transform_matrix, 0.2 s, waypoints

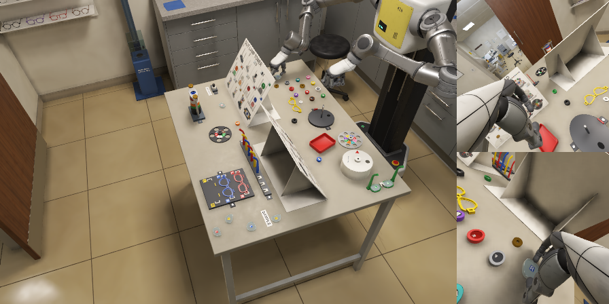R 615 -260 15, 0 0 -100, 98 18 0, 20, tips 16 25 122, 17 75 123, 7 48 70, -11 45 63. L 578 238 280, 0 0 -100, -99 15 0, 12, tips 16 -31 122, 18 -71 124, 7 -47 80, -11 -43 71. Base. Camera 1389 1327 1298, -17 -65 -74, -94 33 -7
right matrix: -0.177 0.984 -0.002 0.615 0.984 0.177 0.002 -0.260 0.002 -0.002 -1.000 0.015; gripper: 0.020; thumb: 0.016 0.025 0.122; index: 0.017 0.075 0.123; middle: 0.007 0.048 0.070; ring: -0.011 0.045 0.063
left matrix: -0.148 -0.989 -0.003 0.578 -0.989 0.148 -0.003 0.238 0.004 0.002 -1.000 0.280; gripper: 0.012; thumb: 0.016 -0.031 0.122; index: 0.018 -0.071 0.124; middle: 0.007 -0.047 0.080; ring: -0.011 -0.043 0.071
base: 0.000 0.000 0.000

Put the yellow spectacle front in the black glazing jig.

right matrix: -0.177 0.984 -0.004 0.614 0.984 0.177 0.001 -0.261 0.002 -0.004 -1.000 0.040; gripper: 0.017; thumb: 0.015 0.027 0.122; index: 0.017 0.072 0.123; middle: 0.007 0.048 0.072; ring: -0.011 0.045 0.065
left matrix: -0.131 -0.991 0.003 0.589 -0.991 0.131 0.002 0.202 -0.002 -0.003 -1.000 0.240; thumb: 0.017 -0.031 0.122; index: 0.018 -0.070 0.124; middle: 0.007 -0.047 0.079; ring: -0.011 -0.043 0.070
